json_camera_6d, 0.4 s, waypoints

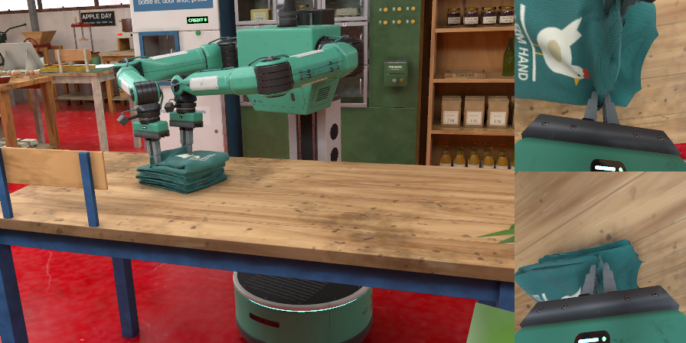R -318 -38 1733, 9 95 29, -80 -11 60, 10. L -234 -76 1844, 0 98 18, -79 -11 60, 11. Base. Camera 532, -5 -96 -29
{"right": {"position": [-0.318, -0.038, 1.733], "rotation": [-0.600, 0.283, -0.749, -0.795, -0.107, 0.596], "gripper": 0.010}, "left": {"position": [-0.234, -0.076, 1.844], "rotation": [-0.610, 0.147, -0.779, -0.792, -0.107, 0.600], "gripper": 0.011}, "base": [0.000, 0.000, 0.000]}

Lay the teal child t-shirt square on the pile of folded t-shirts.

{"right": {"position": [-0.317, -0.050, 1.729], "rotation": [-0.603, 0.281, -0.746, -0.798, -0.206, 0.567], "gripper": 0.006}, "left": {"position": [-0.233, -0.087, 1.840], "rotation": [-0.602, 0.153, -0.784, -0.795, -0.205, 0.571], "gripper": 0.005}, "base": [0.000, 0.000, 0.000]}
